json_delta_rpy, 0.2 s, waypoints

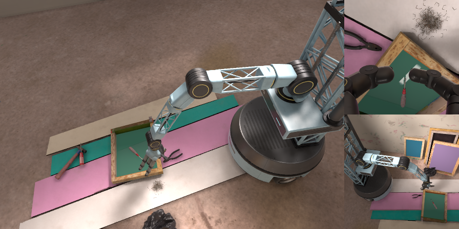R 834 38 192, 7 3 -100, 78 62 7, 22, tips 0 -24 158, 30 122 159, 0 22 160, -30 122 159. Camera 700 739 1701, -1 -57 -82, -99 14 -9

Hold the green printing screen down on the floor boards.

{"arm": {"position": {"x": -0.1, "y": -0.2, "z": -16.8}, "thumb": {"thumb_x": 0.0, "thumb_y": 0.2, "thumb_z": 0.0}, "index": {"index_x": 0.0, "index_y": 2.8, "index_z": -2.7}, "middle": {"middle_x": 0.0, "middle_y": -0.1, "middle_z": -0.4}, "ring": {"ring_x": 0.0, "ring_y": 3.8, "ring_z": -3.8}}}
